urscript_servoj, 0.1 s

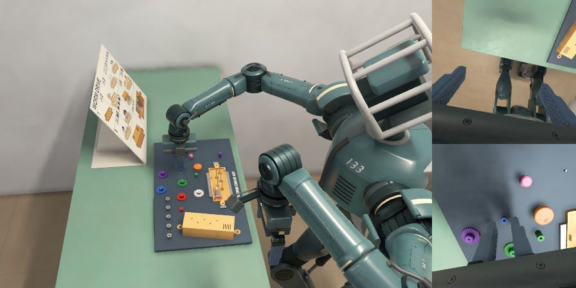R joints 82 50 -91 82 -94 82 -59, 525 -317 42, 0 0 -100, -100 -1 0, 21. L joints 131 51 -97 111 -57 103 -117, 359 208 327, 0 0 -100, 0 -100 0, 110. Torso joints 345. Base. Camera 544 720 1047, -10 -74 -66, -99 11 2
servoj([1.4348, 0.8795, -1.5844, 1.4234, -1.6385, 1.4396, -1.0290]) # right
rq_move(206) # right
servoj([2.2839, 0.8894, -1.7002, 1.9434, -0.9926, 1.8010, -2.0490]) # left
rq_move(0) # left
set_torso([0.345])
set_base([0.000, 0.000, 0.0000])

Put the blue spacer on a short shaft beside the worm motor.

servoj([1.4091, 0.8735, -1.5909, 1.4125, -1.6511, 1.4102, -1.0322]) # right
rq_move(210) # right
